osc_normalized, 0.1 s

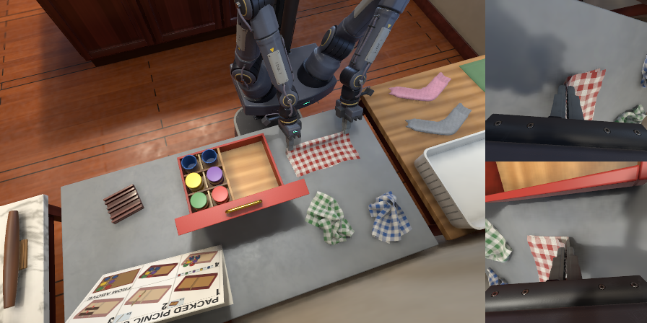R 403 -127 838, 48 1 -88, -88 -1 -48, 2. L 402 119 840, 48 0 -88, 88 1 48, 2. Base. Camera 759 -421 1730, -37 10 -93, 29 96 -2

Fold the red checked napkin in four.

[-0.027, 0.004, -0.037, 0.000, 0.000, 0.000, 1.00, -0.027, -0.001, -0.022, 0.008, -0.018, -0.001, 1.00, 0.000, 0.000, 0.000]
